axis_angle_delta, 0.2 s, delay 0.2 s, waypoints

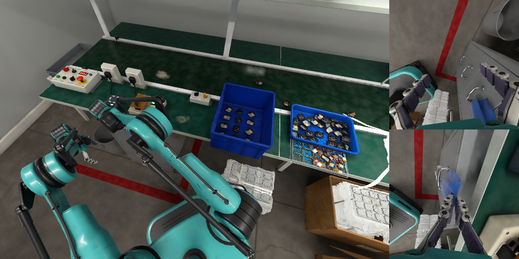R 713 50 709, 20 -21 -96, 67 -69 29, 5. L 707 281 596, -3 -14 -99, 98 -18 0, 116. Camera 38 -32 1524, 48 -27 -84, -48 -88 0

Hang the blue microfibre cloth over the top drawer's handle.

right position: 0.0 0.0 -1.1; rotation: 0.99 0.09 -0.07 0.6; gripper: 0.0
left position: 0.0 -0.1 0.0
